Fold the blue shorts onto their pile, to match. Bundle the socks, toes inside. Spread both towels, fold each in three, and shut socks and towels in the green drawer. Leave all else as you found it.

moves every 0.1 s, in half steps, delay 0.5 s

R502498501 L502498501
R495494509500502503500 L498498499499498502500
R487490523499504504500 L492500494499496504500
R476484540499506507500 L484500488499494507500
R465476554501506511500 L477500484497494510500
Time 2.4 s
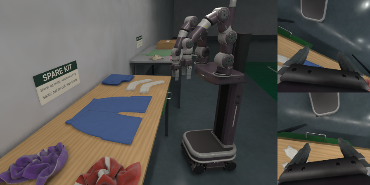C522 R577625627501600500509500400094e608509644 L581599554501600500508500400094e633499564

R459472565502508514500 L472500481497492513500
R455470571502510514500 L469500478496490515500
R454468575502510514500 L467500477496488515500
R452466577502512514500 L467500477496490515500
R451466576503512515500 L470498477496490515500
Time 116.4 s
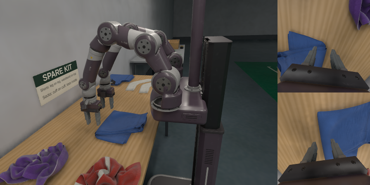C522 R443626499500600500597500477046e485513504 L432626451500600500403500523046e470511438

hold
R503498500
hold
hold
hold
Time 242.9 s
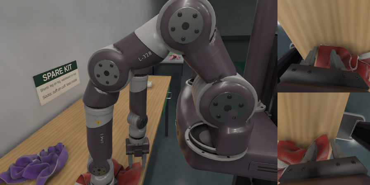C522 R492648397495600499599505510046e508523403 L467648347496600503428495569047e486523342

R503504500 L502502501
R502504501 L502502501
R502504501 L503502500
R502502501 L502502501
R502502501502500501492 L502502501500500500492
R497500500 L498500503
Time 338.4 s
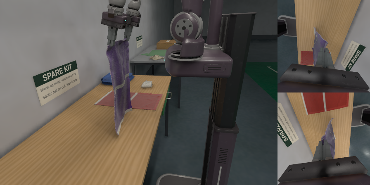C522 R482526511472596500593527476004e557437512 L467526454475596511406474523003e533430425

hold
hold
hold
hold
hold
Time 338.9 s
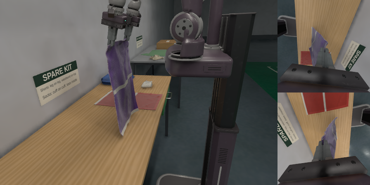C522 R482526511472596500593527476004e557437512 L467526454475596511406474523003e533430425

hold
hold
hold
hold
hold
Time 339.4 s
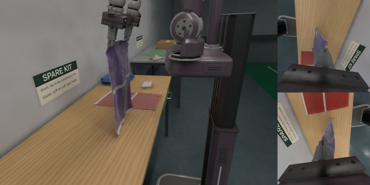C522 R482526511472596500593527476004e557437512 L467526454475596511406474523003e533430425

hold
hold
hold
hold
hold
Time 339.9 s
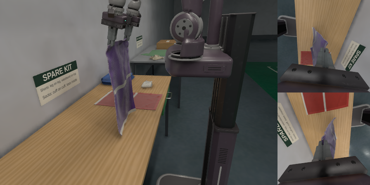C522 R482526511472596500593527476004e557437512 L467526454475596511406474523003e533430425

hold
hold
R510498497500500500500 L510498497
R521500496500500497500 L519500495500500497500
R531500493499500494500 L530500491498500496500
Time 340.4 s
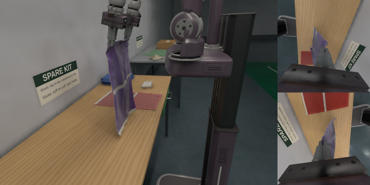C522 R482526511472596500593527476004e557437512 L467526454475596511406474523003e533430425

R537498491499500492500 L539500490498500493500
R544498489499500492500 L544500489498500493500
R547500489499500492500 L548500487496500492500
R547500489500500490500 L548502487497500490500
R547500489499500489500 L547502486497500490500
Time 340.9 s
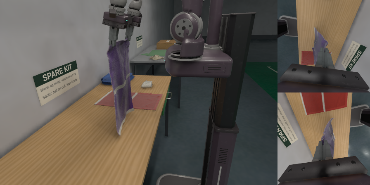C522 R485527511475597499594525476004e559436512 L471526453477597510406475523003e536430424

R547500489499500489500 L545502487496500492500
R547502489500500490500 L545502487496500492500
R547504489500500490500 L547502489497500490500
R547504489500500490500 L547502489497500490500
R544502489499500492500 L544504489496500492500
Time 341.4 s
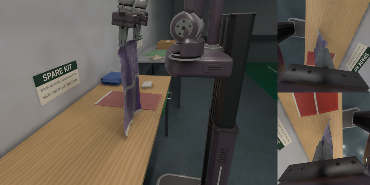C522 R497527508483598499596517475004e565433512 L483527450484598508404483524003e543430421

R539502490499500492500 L540504491496500492500
R532502492499500492500 L532502492498500493500
R522502494 L522500494499500494500
R511500496500500497500
L503500500
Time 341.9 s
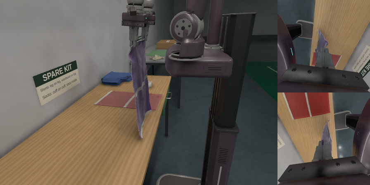C522 R510528505490600499596509475004e571431513 L495528447491599504403490524003e549430417

R500500500500500497500 L500500500498500499500
hold
hold
hold
hold
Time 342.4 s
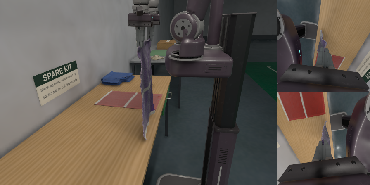C522 R515528504494600499597506476004e573431514 L500528445495600503403494524003e552430416

hold
R497500500
hold
hold
hold
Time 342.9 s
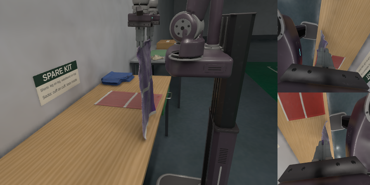C522 R515528504494600499597505475004e573431514 L500528445495600503403494524003e552430416

hold
R493504502e486494499 L492506504
R483512505e471494495 L483514505
R472522506e457496494 L472522506
R465528508e448502495 L463526509
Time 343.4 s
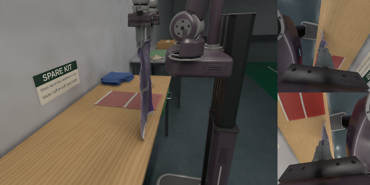C522 R515528504494600499597505475004e572431514 L500528445495600503403494524003e552430416

R460532512500498500500e441504494 L459530511
R460534512e438508495 L459534511500500500500
R461536510e437510496 L460536512
R461536510500500500500e436514498 L461536510500500500500
R464538510e437516499 L463538509
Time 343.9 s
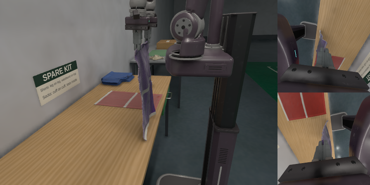C522 R510533505495600499597505475004e564430512 L495533447495600503403495524003e543429421

R464540510e439520500 L464538507500500500500
R464540510503500500500e439522500 L465540508
R465540508e440524502 L464540510498500499500e440522524
R465540508500500500500e444526504 L464538510e440522524
R464538510e445528505 L465538508e446526521
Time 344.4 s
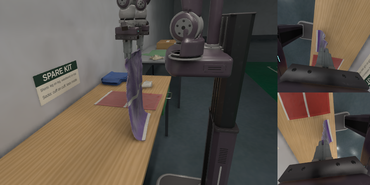C522 R499543508496600499597504476004e546433511 L484543450496600503403496524003e527433429

R465538508500500500500e448530505 L465538508e450528519
R465538508e449532503 L465538508e451532517
R467538510e449532503 L465538508e454534517
R467538510501500498500 L465538508500500500500e454536517
R465538508 L465538508e455536515
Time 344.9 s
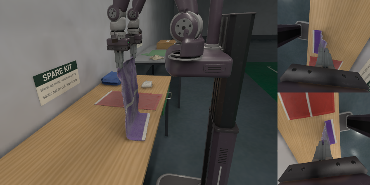C522 R488554510496600499597503476004e530440512 L474554452497600502403497524003e511439435

R467540507 L465540508e456538514
R467540507 L465538508500500500500e458538515
R467540510500500500500 L467538510498500499500
R467538510 L467538510
R467538510498500499500 L467540510
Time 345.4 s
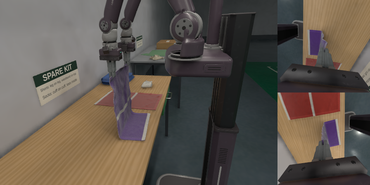C522 R478565513498600500597502476004e516449513 L464565455498600502403498524003e498448440

R465538508 L465538508500500500500
R465540508501500498500 L465538508
R465538508 L465538508500500500500
R465538508 L465538508
R468538508 L465538508500500500500
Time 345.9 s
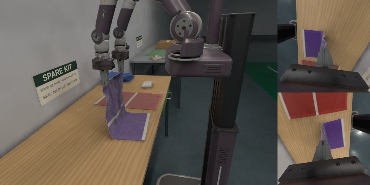C522 R468576515498600499597501476004e506460514 L454576457499600501403499524003e488459443

R468538508500500500500 L467538510
R468536508 L471536508
R471532508 L471532508500500500500
R478526506500500500500 L476526504
R485518503 L485518503
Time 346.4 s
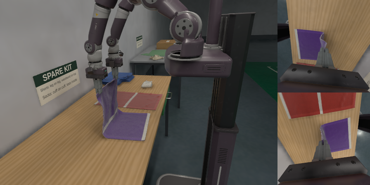C522 R458587517500600500597500476004e497472516 L443587460500600501403500524003e479471446

R493508502 L494508501500500500500
L502500501
hold
hold
hold
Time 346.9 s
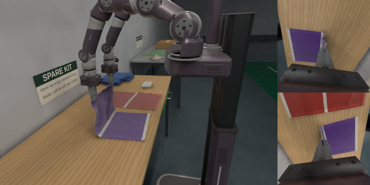C522 R451596519500600500597500476004e492483517 L436596462500600500403500524003e474482447

hold
hold
hold
hold
hold
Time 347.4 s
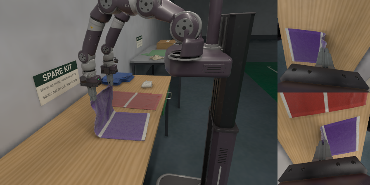C522 R450596519500600500597500476004e492483517 L436596462500600500403500524003e474482447

hold
hold
hold
hold
hold
